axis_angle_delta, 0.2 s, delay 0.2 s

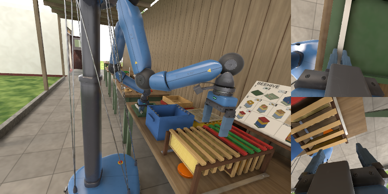R 420 -475 1002, 0 0 -100, 0 -100 0, 94. L 253 279 741, -9 40 -91, 98 19 -1, 15. Base. Camera 78 -881 1227, 17 94 -29, 98 -15 9

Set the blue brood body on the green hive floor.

right position: 0.0 0.0 0.1; gripper: 5.2
left position: 0.0 0.0 0.0; rotation: 0.12 -0.91 0.39 0.1; gripper: 3.3
base: 0.0 0.0 0.0
